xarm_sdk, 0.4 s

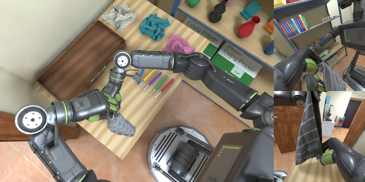R 506 54 157, -47 32 -82, 21 95 25, 0, tips 16 43 122, 21 57 125, 4 56 124, -13 53 122, -27 55 109. L 474 77 361, -40 -20 -89, 32 88 -34, 0, tips 15 -43 123, 20 -55 125, 5 -49 124, -13 -47 122, -28 -50 109. Base. Camera 375 97 933, 14 -21 -97, -81 -59 1
right.set_servo_cartesian([506.0, 54.0, 157.3, 163.1, -30.7, 176.4])
right.set_gripper_position(0)
right.move_thumb(16.0, 43.5, 122.1)
right.move_index(21.1, 56.6, 125.1)
right.move_middle(4.0, 55.8, 123.6)
right.move_ring(-12.6, 53.2, 121.9)
right.move_little(-27.3, 54.9, 109.4)
left.set_servo_cartesian([473.8, 76.7, 360.9, -158.9, -17.1, 153.8])
left.set_gripper_position(0)
left.move_thumb(15.4, -43.0, 123.4)
left.move_index(20.4, -55.1, 125.2)
left.move_middle(4.6, -48.9, 124.2)
left.move_ring(-12.7, -47.3, 121.6)
left.move_little(-27.6, -49.7, 109.2)
base.move(0.0, 0.0, 0.0)

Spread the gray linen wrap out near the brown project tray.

right.set_servo_cartesian([505.4, 36.3, 164.2, 163.4, -29.5, 171.9])
right.set_gripper_position(1)
right.move_thumb(16.0, 50.5, 120.0)
right.move_index(20.2, 48.8, 122.2)
right.move_middle(4.0, 53.7, 123.6)
right.move_ring(-12.6, 52.6, 121.9)
right.move_little(-27.3, 53.8, 109.4)
left.set_servo_cartesian([473.4, 83.6, 359.4, -158.9, -17.2, 160.7])
left.move_thumb(16.4, -53.6, 119.8)
left.move_index(20.1, -48.4, 122.9)
left.move_middle(3.9, -47.1, 123.3)
left.move_ring(-12.6, -48.0, 121.8)
left.move_little(-27.5, -49.6, 109.2)
base.move(0.0, -0.1, 0.0)
